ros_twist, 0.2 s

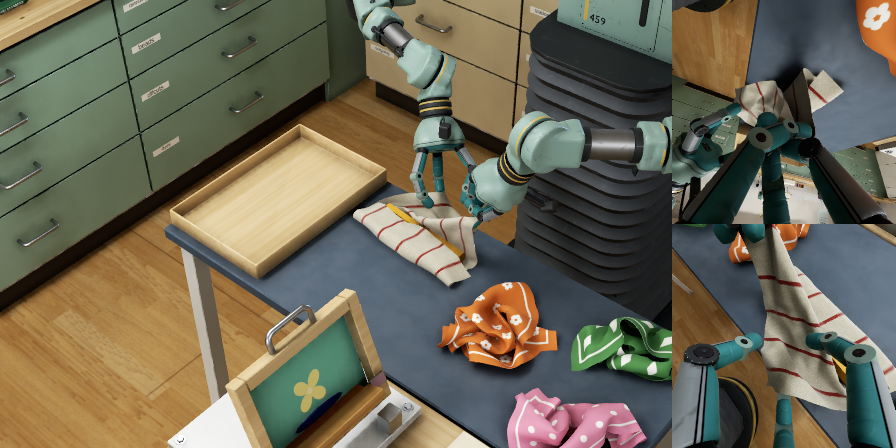R 554 -60 50, 46 51 -72, 40 -85 -35, 57, tips 0 -37 146, 31 18 147, -31 18 146. L 611 38 106, 5 -50 -87, 58 72 -38, 31, tips 0 -19 134, -4 22 134, 30 0 127. Base. Camera 1747 852 1324, -53 -53 -66, -68 73 -5

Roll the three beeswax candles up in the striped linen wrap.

right_twist: {linear: {x: -0.010, y: -0.008, z: 0.000}, angular: {x: 0.00, y: 0.00, z: 0.00}}
right_gripper: {position: 0.046}
right_thumb: {thumb_x: 0.000, thumb_y: 0.020, thumb_z: -0.001}
right_index: {index_x: -0.013, index_y: -0.006, index_z: -0.001}
right_middle: {middle_x: 0.014, middle_y: -0.010, middle_z: -0.001}
left_twist: {linear: {x: 0.000, y: 0.000, z: 0.000}, angular: {x: 0.00, y: 0.00, z: 0.00}}
left_gripper: {position: 0.047}
left_thumb: {thumb_x: 0.000, thumb_y: 0.000, thumb_z: 0.000}
left_index: {index_x: 0.000, index_y: 0.000, index_z: 0.000}
left_middle: {middle_x: 0.000, middle_y: 0.000, middle_z: 0.000}
cmd_vel: {linear: {x: 0.000, y: 0.000}, angular: {z: 0.00}}
